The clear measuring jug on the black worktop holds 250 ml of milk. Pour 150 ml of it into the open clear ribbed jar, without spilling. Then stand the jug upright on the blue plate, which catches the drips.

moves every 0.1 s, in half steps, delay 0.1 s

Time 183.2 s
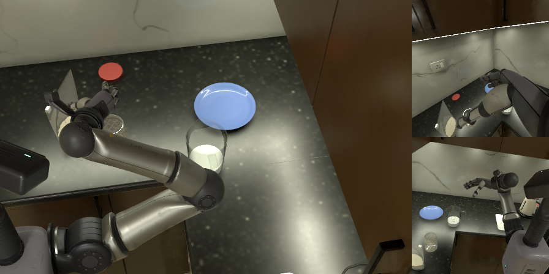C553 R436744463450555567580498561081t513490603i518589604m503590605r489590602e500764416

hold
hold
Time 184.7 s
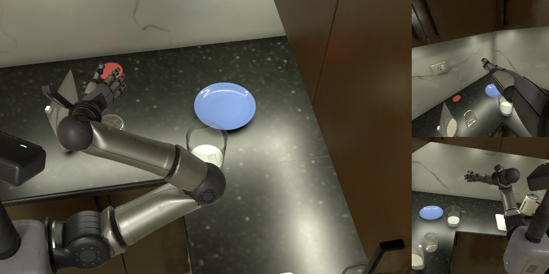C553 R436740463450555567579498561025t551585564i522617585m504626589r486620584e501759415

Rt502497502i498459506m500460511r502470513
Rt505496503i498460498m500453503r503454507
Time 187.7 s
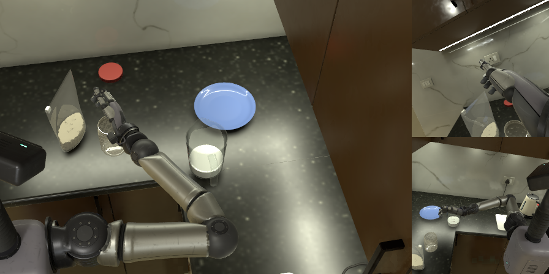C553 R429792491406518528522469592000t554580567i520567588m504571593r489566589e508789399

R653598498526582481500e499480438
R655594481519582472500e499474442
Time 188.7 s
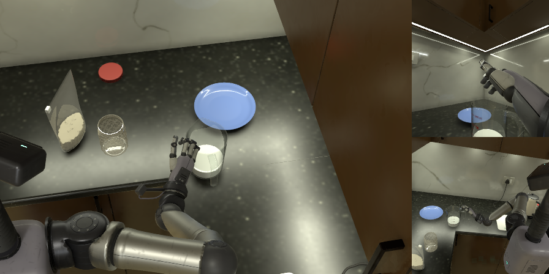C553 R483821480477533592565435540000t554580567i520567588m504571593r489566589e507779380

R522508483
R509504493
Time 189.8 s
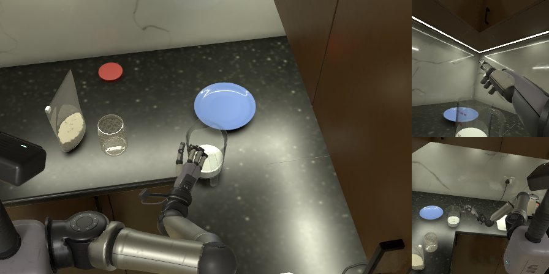C553 R488823477487536592564432536000t554580567i520567588m504571593r489566589e506778378

hold
hold
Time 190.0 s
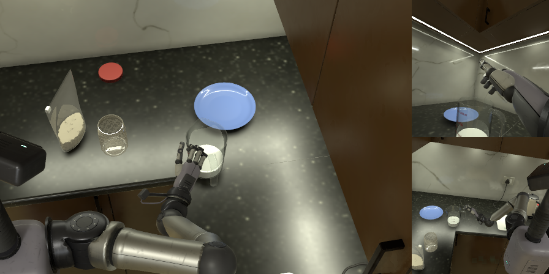C553 R488823478487536592564432536000t554580567i520567588m504571593r489566589e506778379

R502500500502504504500
R508504497505508507500
R515508492508516515500
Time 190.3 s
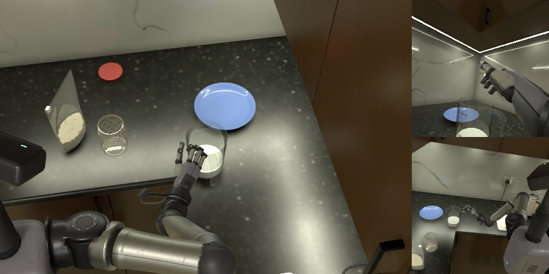C553 R488823478487535593564432535000t554580567i520567588m504571593r489566589e506778379

R521510489513520523500
R527514487516526528500
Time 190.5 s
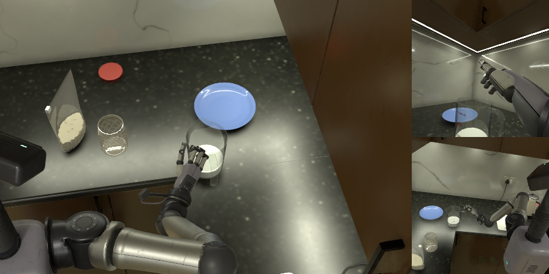C553 R488823477488534593566433533000t554580567i520567588m504571593r489566589e506779379

R530514484520528532500
R532516484522530532500
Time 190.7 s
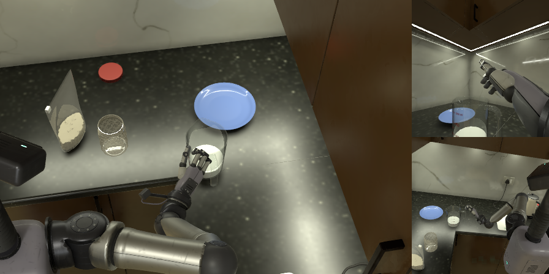C553 R490824476491530595572436527000t554580567i520567588m504571593r489566589e507780381

R534516484524530533500
R534518484524528533500
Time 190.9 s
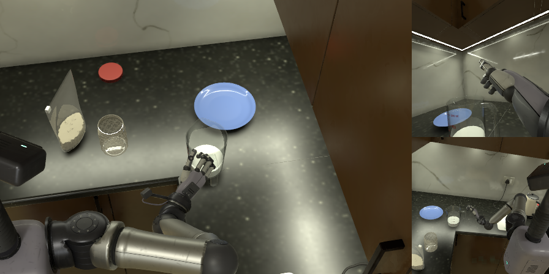C553 R493825475496524597579442518000t554580567i520567588m504571593r489566589e507782382

R535518486524528533500
R535520488526526533500
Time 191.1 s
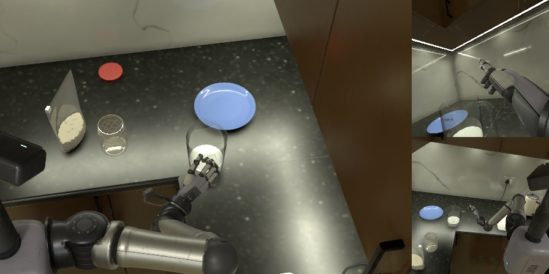C553 R497826474504516599586450505000t554580567i520567588m504571593r489566589e508784385

R535520492528526533500
R536524496530526533500
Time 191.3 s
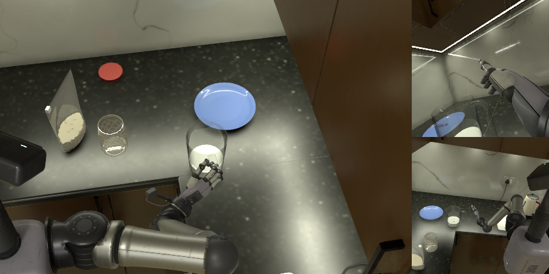C553 R500827472510510599591458495000t554580567i520567588m504571593r489566589e508786387

R536528500530524533500
R537536510532524530500
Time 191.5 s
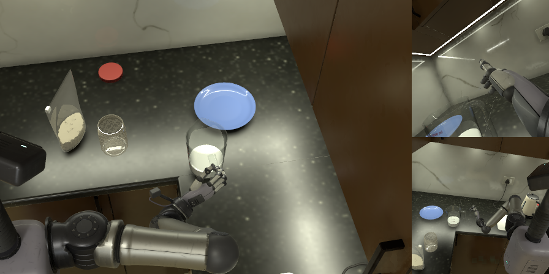C553 R503829472516503599593467486000t554580567i520567588m504571593r489566589e508788391

R537540522532522530500
R531542543531520526500
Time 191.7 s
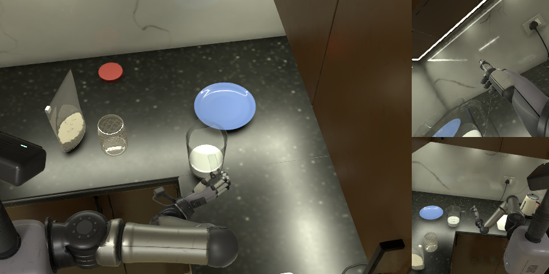C553 R507832472522496597595477478000t554580567i520567588m504571593r489566589e508790396

R522536564529516523500
R509524573520512516500
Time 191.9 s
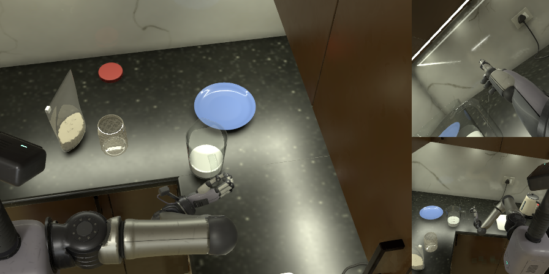C553 R510835474528490595595487471000t554580567i520567588m504571593r489566589e508791404

R497512575
R491504561504504503500
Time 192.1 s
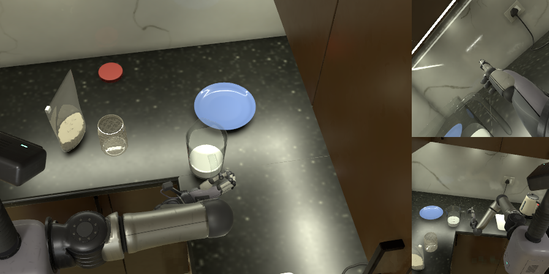C553 R511838480532484593594494467000t554580567i520567588m504571593r489566589e506791415

R490500548i499491495m500490495r501491495
R492498535i500495496m500494496r500495496
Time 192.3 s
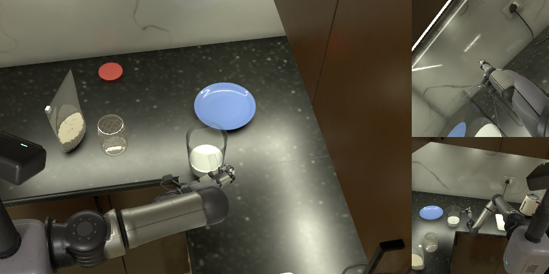C553 R511838485534483593594496465000t554580567i520567588m504571593r489566589e503790421

R493498525t499501500i500495496m500494496r500495496
Rt497502499i500496497m500495497r500496497
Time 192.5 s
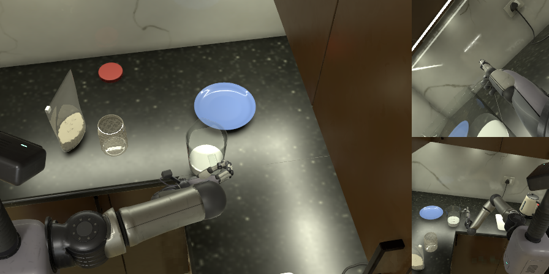C553 R511838488534483592594496465000t554580567i519563586m504566591r489561586e502790424

Rt496502499i500495497m500495497r500495497
Rt501500500i500498500m500498500r500497500
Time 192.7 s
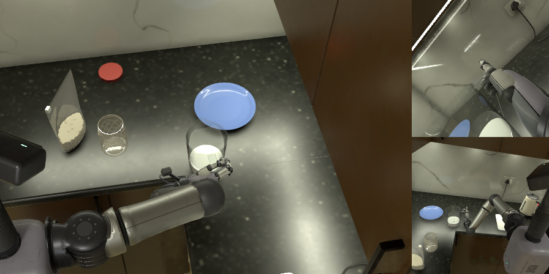C553 R510838490534483592594496465000t553581567i519561583m504563588r489559584e501790426

Ri500493494m500492494r501492494
Ri500492492m500491492r501491492
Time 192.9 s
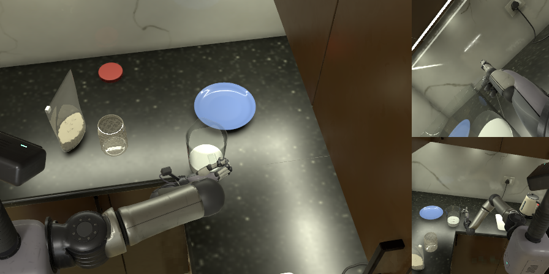C553 R510838490534483593594496465000t551582567i519557582m504560587r489556582e501790426

Rm500491491r500492491
Ri500494492m500493491r500494491
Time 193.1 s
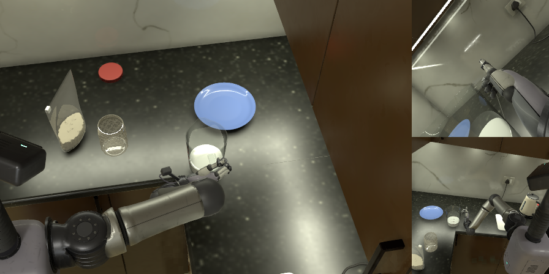C553 R510838490534483593594496465000t554581567i519553578m504554583r490550578e501790426

Ri500495491m500494491r500495491
Ri499495491m500494490r500495491
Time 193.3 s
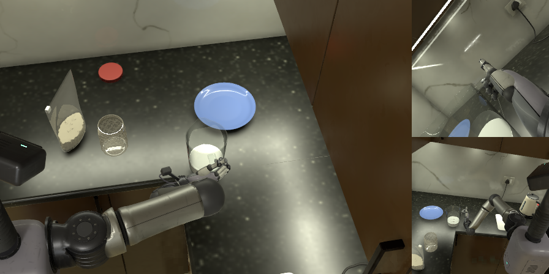C553 R510838490534483593594496465000t555580567i520549573m504550577r489546573e501790426

Ri500495491m500494490r500500501
Ri500495491m500495490
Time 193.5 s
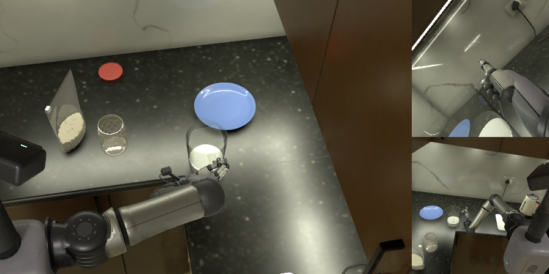C553 R510838490534483593594496465000t555580567i519547568m504547573r490544568e501790426

Ri500500501r500500501
Ri500500499m501500500r500500499
